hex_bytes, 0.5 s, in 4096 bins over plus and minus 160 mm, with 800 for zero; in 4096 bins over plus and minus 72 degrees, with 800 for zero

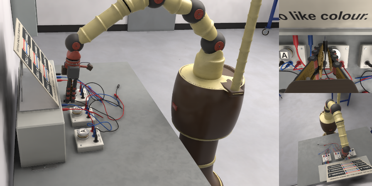R -276 768 1319, -10 99 -3, -34 0 94, 11. Base. Camera 1736, 4 48 88, 100 -8 0

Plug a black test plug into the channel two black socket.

88780C806800800800FFF800800800
